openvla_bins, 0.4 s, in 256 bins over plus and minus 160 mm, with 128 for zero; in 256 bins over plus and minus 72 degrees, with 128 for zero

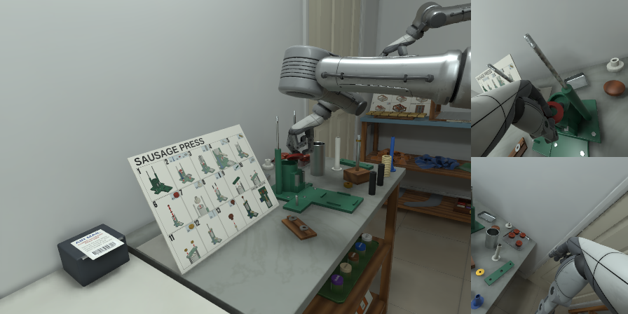R 640 -344 1240, 7 95 29, -77 -14 63, 104, tips 9 -10 133, 25 112 135, 7 113 135, -11 113 131. L 229 -9 1055, 7 96 29, 100 -5 -8, 0, tips 18 -40 121, 19 -62 123, 7 -48 69, -11 -46 61. Base. Camera 1202, -7 -95 -30

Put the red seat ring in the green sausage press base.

128 128 128 128 128 128 255 128 128 128 128 128 128 128 128 128 128 128 128 114 135 144 128 128 128 0 128 128 128 128 128 128 128 128 128 128 128 128 128 128 128
